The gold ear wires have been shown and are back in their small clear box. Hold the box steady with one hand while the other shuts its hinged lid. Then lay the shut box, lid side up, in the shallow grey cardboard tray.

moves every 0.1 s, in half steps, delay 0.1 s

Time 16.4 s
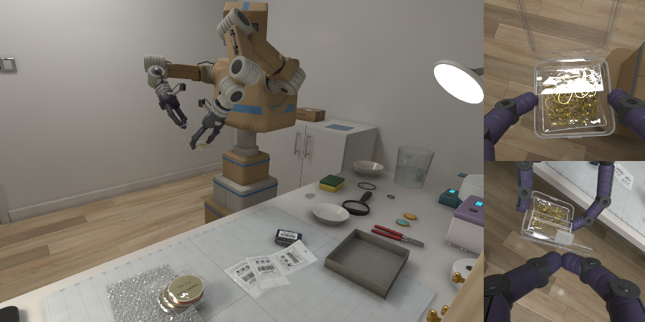C519 R448552495550567445458463417000t500490645i500504646e404506589 L465566484453583530555501584062t500547646i500469647e494470500

R553508472
R551512473
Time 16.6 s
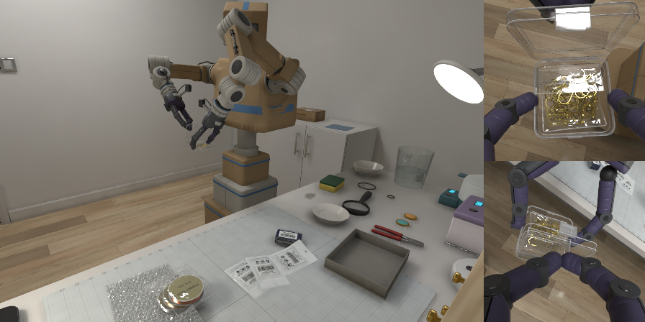C519 R454553492550567445458463417000t500490645i500504646e408506585 L465566484453583530555501584062t500547646i500469647e494470500

R542520477
R529528484
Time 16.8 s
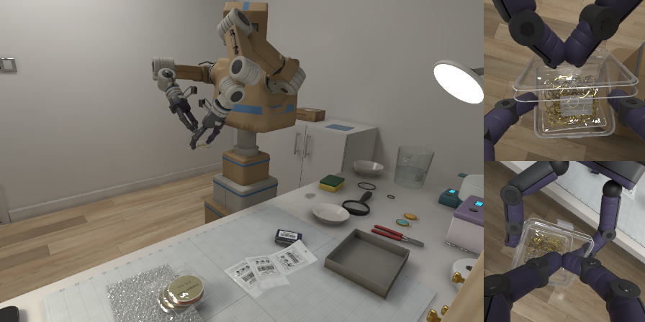C519 R460555488550567445458463417000t500490645i500504646e412507581 L465566484453583530555501584062t500547646i500469647e494470500

R517526494
R506518500i500497498
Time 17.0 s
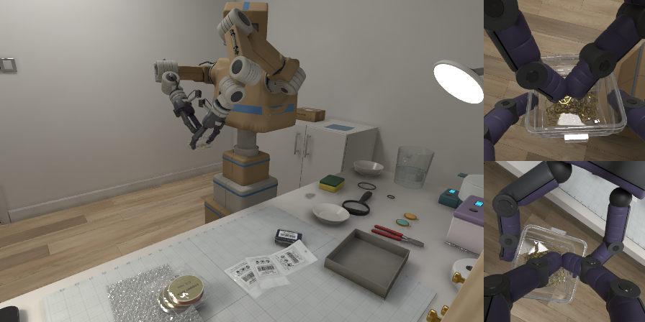C519 R463559486550567445458463417000t500491645i500504646e415510578 L465566484453583530555501584062t500547646i500469647e494470500

R501514504
R499512504
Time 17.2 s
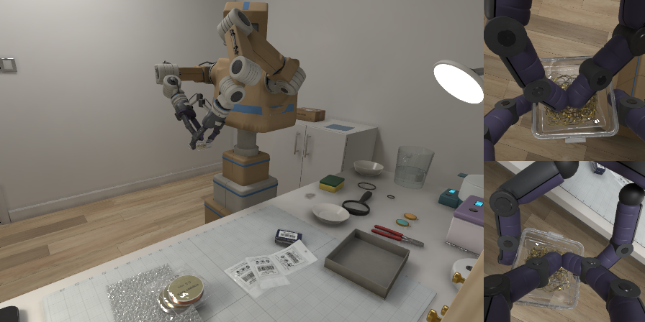C519 R464560486550567445458463417000t500491645i500504646e415511578 L465566484453583530555501584062t500547646i500469647e494470500

R499508504t500504498i500494497
R497500505t500511495i500483491
